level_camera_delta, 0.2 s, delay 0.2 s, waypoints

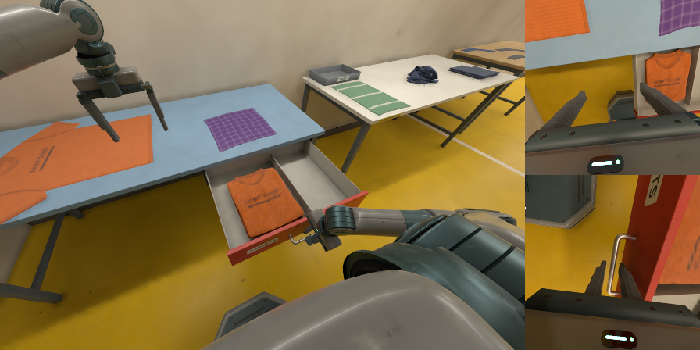R 193 703 289, -10 97 21, -40 -23 88, 30. L -376 313 461, 0 100 0, 91 0 42, 128. Base. Head -25 48. Camera 1410, 0 75 67, 100 0 0

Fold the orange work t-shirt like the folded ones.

R530476512486499493500 L500500500500500500500 B500500500 E503500
